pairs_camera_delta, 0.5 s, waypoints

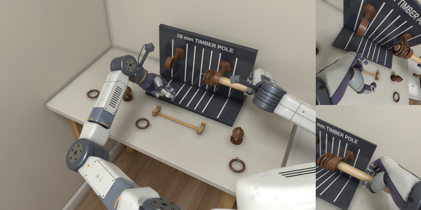R 320 -61 1010, -10 29 95, 42 -85 31, 22, tips 14 28 124, 21 65 125, 4 65 125, -13 63 121, -27 63 109. L 58 -39 1055, 77 64 5, -11 22 -97, 43, tips 15 -7 120, 15 -87 120, 6 -44 74, -9 -40 66, -22 -39 59. Base. Camera 866, -2 -70 -71

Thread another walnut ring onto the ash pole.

R: position x=+0 y=+0 z=-1 rotation rx=+0.3 ry=-0.4 rz=+0.1 grip=-15 thumb thumb_x=+1 thumb_y=+30 thumb_z=-11 index index_x=-1 index_y=-14 index_z=-5 middle middle_x=+1 middle_y=-8 middle_z=-3 ring ring_x=+1 ring_y=-4 ring_z=-2 little little_x=+1 little_y=-2 little_z=-1 | L: position x=-81 y=+37 z=+20 rotation rx=+23.7 ry=-17.0 rz=+28.5 grip=+1 thumb thumb_x=+0 thumb_y=+0 thumb_z=+0 middle middle_x=+0 middle_y=+0 middle_z=+0 ring ring_x=+0 ring_y=+0 ring_z=+0 little little_x=+0 little_y=+0 little_z=+0 | base forward=+0 left=+0 turn_left=+0.0
